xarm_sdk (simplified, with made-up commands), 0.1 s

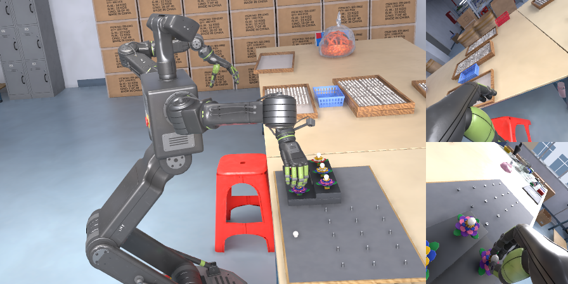R 383 -275 73, 0 0 -100, 5 -100 0, 9, tips 14 34 124, 21 58 125, 4 58 125, -13 53 122, -28 55 109. L 314 457 253, 0 0 -100, -100 0 0, 96, tips 15 12 123, 21 -106 124, 4 -106 125, -13 -107 122, -28 -104 102. Base. Camera -154 -1725 815, 17 92 -35, 97 -21 -9
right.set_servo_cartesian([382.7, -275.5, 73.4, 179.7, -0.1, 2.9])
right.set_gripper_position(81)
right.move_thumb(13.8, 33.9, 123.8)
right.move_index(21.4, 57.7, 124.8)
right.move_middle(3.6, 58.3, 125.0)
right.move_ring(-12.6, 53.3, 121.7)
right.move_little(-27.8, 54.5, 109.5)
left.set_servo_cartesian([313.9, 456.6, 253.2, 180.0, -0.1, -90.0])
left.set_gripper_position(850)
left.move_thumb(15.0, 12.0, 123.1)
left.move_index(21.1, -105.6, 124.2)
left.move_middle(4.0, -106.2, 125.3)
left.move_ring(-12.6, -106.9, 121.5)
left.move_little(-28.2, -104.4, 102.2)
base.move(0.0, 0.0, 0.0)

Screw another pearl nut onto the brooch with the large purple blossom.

right.set_servo_cartesian([382.7, -275.3, 73.0, 179.6, -0.1, -22.1])
right.set_gripper_position(0)
right.move_thumb(15.8, 38.9, 122.8)
right.move_index(20.4, 54.7, 124.8)
right.move_middle(4.1, 58.5, 124.1)
right.move_ring(-12.6, 53.1, 121.7)
right.move_little(-27.7, 54.4, 109.5)
left.set_servo_cartesian([314.3, 456.9, 253.1, 180.0, 0.0, -90.0])
base.move(-0.1, -0.1, 0.0)
